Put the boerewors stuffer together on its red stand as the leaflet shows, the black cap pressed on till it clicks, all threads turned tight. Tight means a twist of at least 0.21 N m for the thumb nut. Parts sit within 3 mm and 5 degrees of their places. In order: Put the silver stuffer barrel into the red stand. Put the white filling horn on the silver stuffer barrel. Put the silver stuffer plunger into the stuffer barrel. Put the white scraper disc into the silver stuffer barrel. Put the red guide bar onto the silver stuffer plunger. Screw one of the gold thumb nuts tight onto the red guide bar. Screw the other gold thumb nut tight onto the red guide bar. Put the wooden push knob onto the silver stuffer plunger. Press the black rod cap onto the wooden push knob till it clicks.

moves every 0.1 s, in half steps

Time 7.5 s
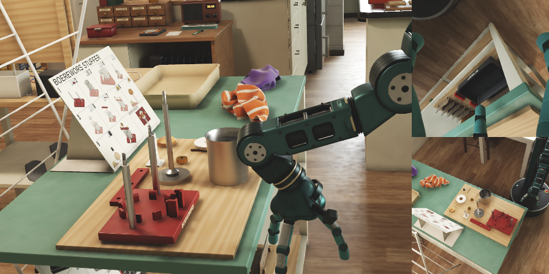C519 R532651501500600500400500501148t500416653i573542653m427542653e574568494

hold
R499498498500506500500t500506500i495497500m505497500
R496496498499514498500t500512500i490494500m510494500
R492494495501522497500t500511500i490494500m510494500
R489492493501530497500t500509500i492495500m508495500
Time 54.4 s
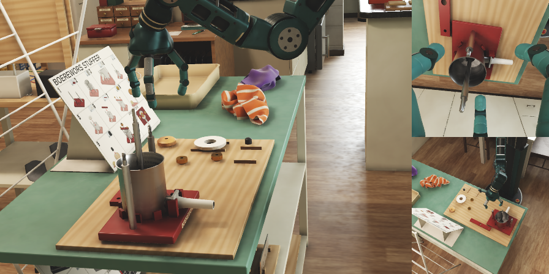C519 R466589575501600499582499442103t500439653i552530653m448530653e537562577

R536554581501508502500
R535552582501508502500
R532550581501508502500
R531550584500508500500
R531550584500508500500
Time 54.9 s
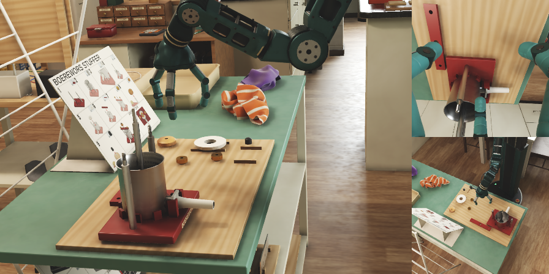C519 R476603598500600499577500436108t500438653i554531653m446531653e550571587

R529548588501508502500
R526546587501508502500
R526546587501508502500
R522546589501508502500
R521546590501510502500
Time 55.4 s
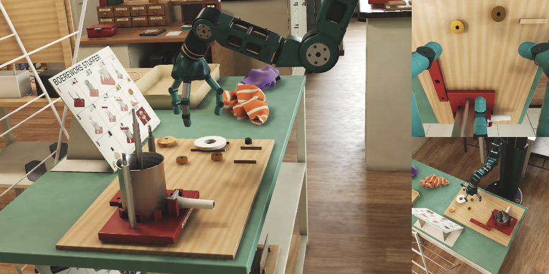C519 R483616622499600499572500431108t500438653i554531653m446531653e559574595

R521542590501510502500
R521542590501508502500
R520542593502508503500
R519540587502508503500
R517536580501508502500
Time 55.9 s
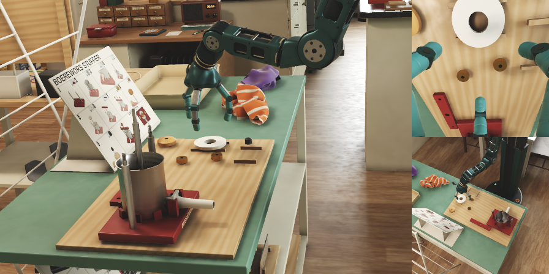C519 R488628647497600499566502425108t500438653i554531653m446531653e560574603

R513532562503506501500
R508524537
R505514516
hold
R500500500
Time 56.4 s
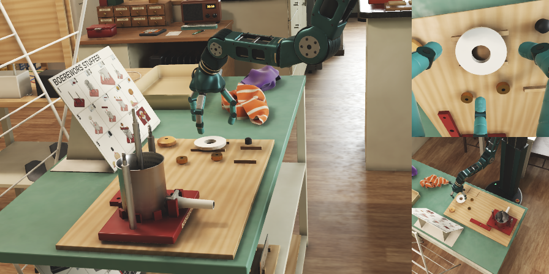C519 R491633656496600500564503423108t500438653i554531653m446531653e559573606

hold
hold
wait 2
R499500498
hold
R497502499
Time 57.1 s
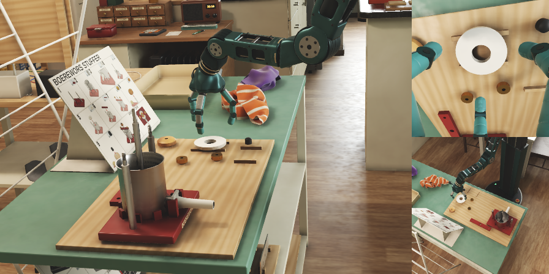C519 R490633656496600501564503423108t500438653i554531653m446531653e559573606

hold
R500500500
R500500500500502500500
R500506500499508498500
R498516501500512496500
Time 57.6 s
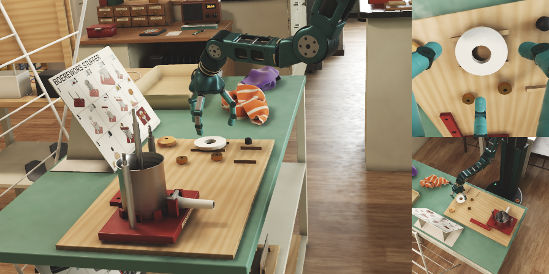C519 R490635656497600500561502421108t500438653i554531653m446531653e558572607

R497534499500512496500
R497546499500512496500
R500544500501508497500
R500534500t500505500i498499500m502499500
R502526499t500510500i494496500m507496500
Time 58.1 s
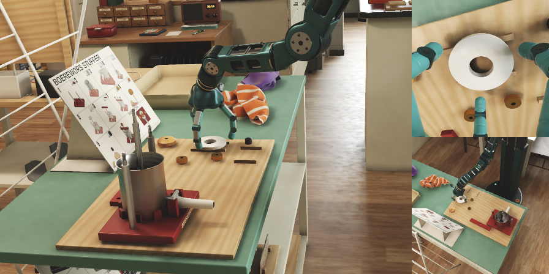C519 R490645656500600500555500417105t500440653i553531653m447531653e554570608

R500520500t500513500i490495500m510494500
R500512500t500508500i490494500m510494500
Rt500505500i496498500m504498500
R500500500t500497500i493496499m507496499
Rt500512498i475486495m524486495
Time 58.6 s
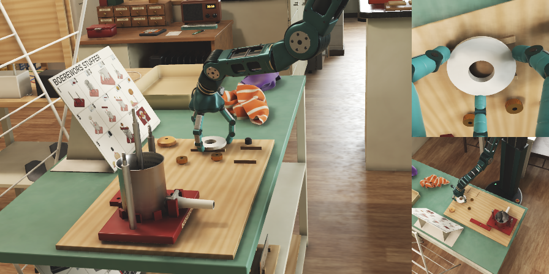C519 R490647656500600501555501417088t500448653i546526653m456526652e554570608

Rt500527494i460477486m540477486
Rt500533491i456475482m543475482
Rt500530492i459476484m540477484
Rt500526494i463478487m536479487
R500498500t500521496i468481490m530482490
R500486500t500518497i471482492m528483492
R497474495t500517498i473483493m526484493
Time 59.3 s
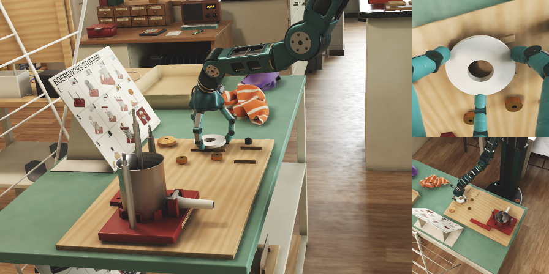C519 R490645656500600501555501417084t500449652i544526652m457525652e554570608

R490458476500496500500i473483493m525484493
R482446455500490500500t500518497i473482493m526484493
R473440435500486500500t500520497i472481492m527483492
R467440424500484500500i471481492m528482492
R464440419498484501500i471481492m527482492
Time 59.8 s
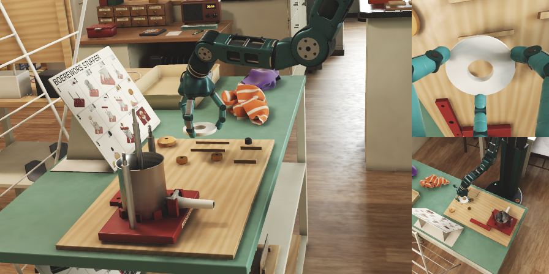C519 R483630641499600501564502423084t500449652i544526652m457525652e556572602

R464440419498484501500i472480492m527482492
R464442419499482498500i472480492m527482492
R467442420499484498500i472480492m527482492
R467440417498484501500i473480492m526482492
R467442417498484501500i473480492m526482492
